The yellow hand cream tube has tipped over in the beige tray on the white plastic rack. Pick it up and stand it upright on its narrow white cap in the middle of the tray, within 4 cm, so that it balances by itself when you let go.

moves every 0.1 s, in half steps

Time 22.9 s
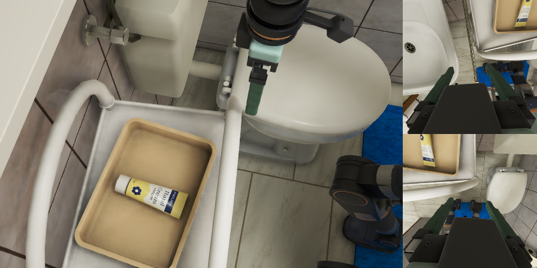C566 R522643335500600499529501596080e570593388 L497637237501600500529500596080e555571196

hold
R500494500 L500494500
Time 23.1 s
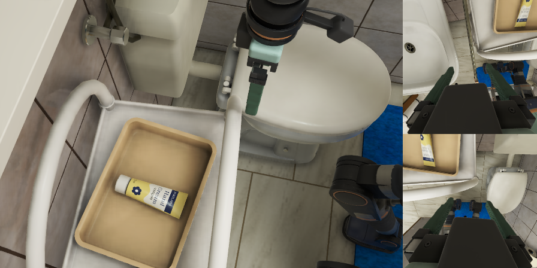C566 R522643335500600499529501596080e570593388 L497637237501600500529500596080e555571196

R500480500e500482500 L500480500e500482500
R500464500e500464500 L500464500e500464500
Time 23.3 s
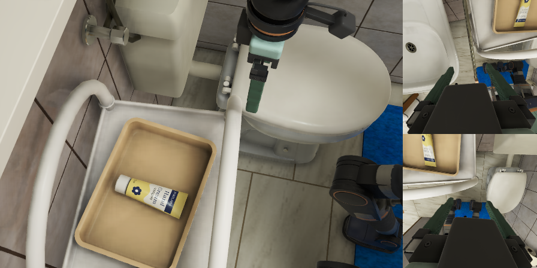C566 R521640335500600499529501596080e570591387 L497633237501600500529500596080e555569196

R500458500e500456500 L500458500e500456500
R500462500e500460500 L500462500e500458500
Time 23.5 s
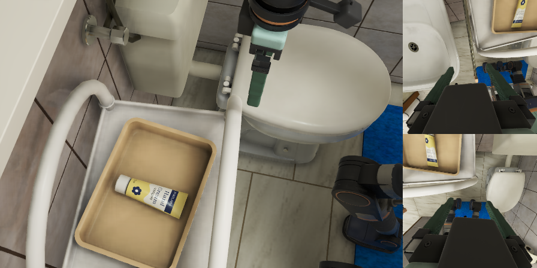C566 R522635335500600499529501596080e570586387 L497629237501600500529500596080e555565196

R500472500e500470500 L500472500e500468500
hold
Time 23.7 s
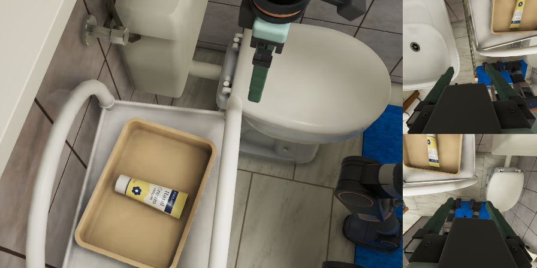C566 R522632335500600499529501596080e569583387 L497626237501600500529500596080e555561196

hold
hold
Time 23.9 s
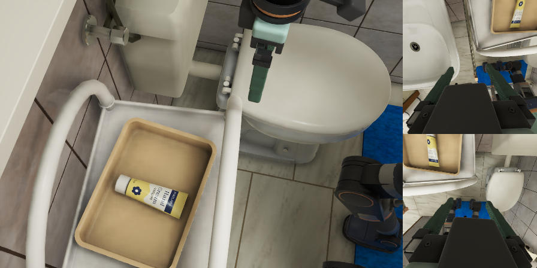C566 R522633335500600499529501596080e570583388 L497627237501600500529500596080e555561196

hold
hold
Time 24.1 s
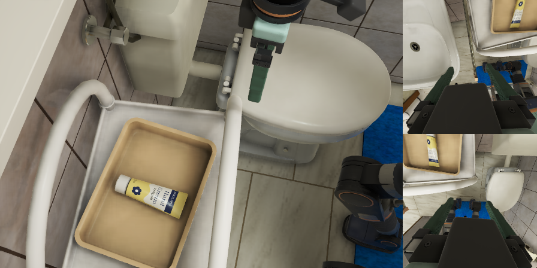C566 R522632335500600499529501596080e570583388 L497626237501600500529500596080e555561196

R500504498500498504479
R503510494501498508500
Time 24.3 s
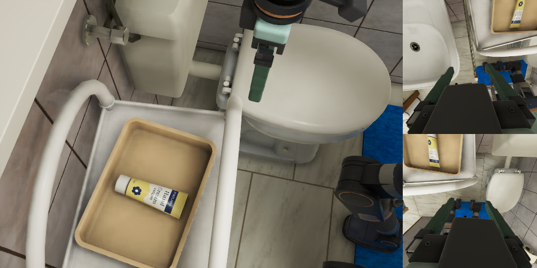C566 R522633335498600499528501596072e570583388 L497626237501600500529500596080e555561196

R505522486501496514500
R508532481502494520500
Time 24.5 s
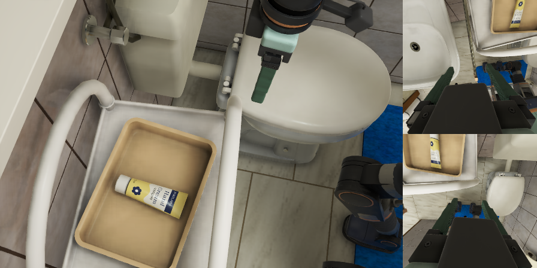C566 R522636333491600500527502596059e570584389 L497626237501600500529500596080e555561196

R508544475502492526500
R507550470501492532500
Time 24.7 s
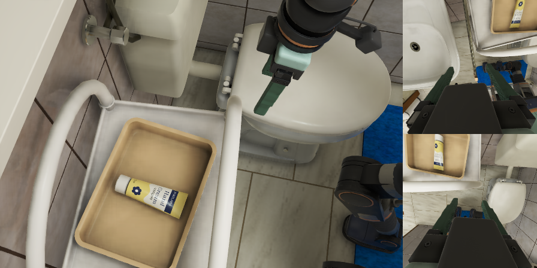C566 R523640331484599501524503597059e571585391 L497626237501600500529500596080e555561196

R503552466501492534500
R497552464501492534500
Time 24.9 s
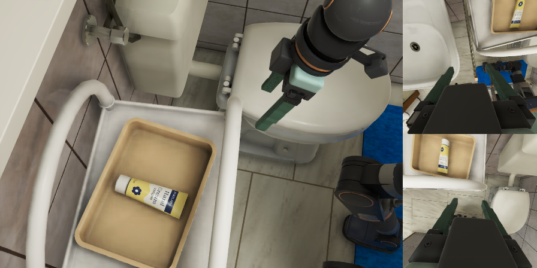C566 R523647327468595501520506598059e571587392 L497626237501600500529500596080e555561196

R491550463503494534500
R485550462503496534500
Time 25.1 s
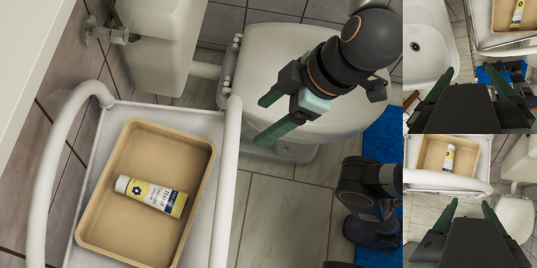C566 R522651324459591501518507598059e570590390 L497626237501600500529500596080e555561196

R476548460503498536500
R465546461505502535500
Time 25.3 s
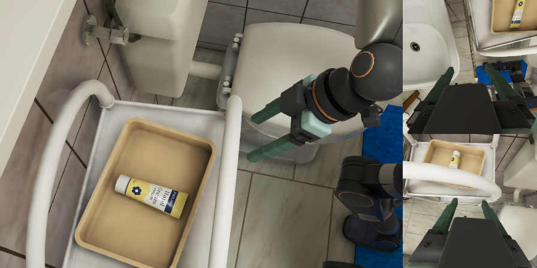C566 R519658318444583502516508598059e568594387 L497626237501600500529500596080e555561196

R453544462507504535500
R443542463509506533500
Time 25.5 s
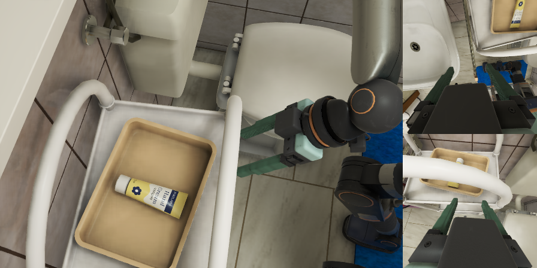C566 R515662315437577505517507598059e565598380 L497626237501600500529500596080e555561196

R441538466507506529500
R444532473506506523500
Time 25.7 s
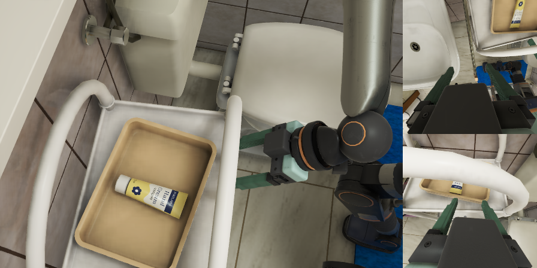C566 R507667311427568510519506598059e562602373 L497626237501600500529500596080e555561196

R459522482505506514500
R475512490503504508500
